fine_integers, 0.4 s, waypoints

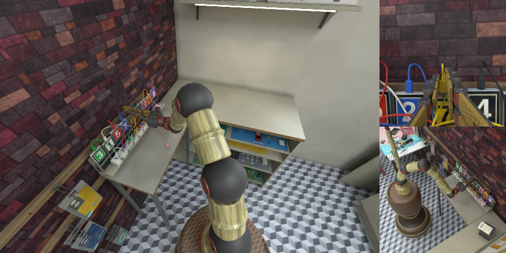R 778 59 219, 74 64 18, 65 -76 1, 11. Base. Camera 45 145 766, 58 -39 -72, -56 -83 0
77761,5917,21856,-16231,-6181,-19482,1133,0,0,0

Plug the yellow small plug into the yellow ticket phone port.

77835,5782,21377,-16228,-6187,-19492,0,-2,4,3
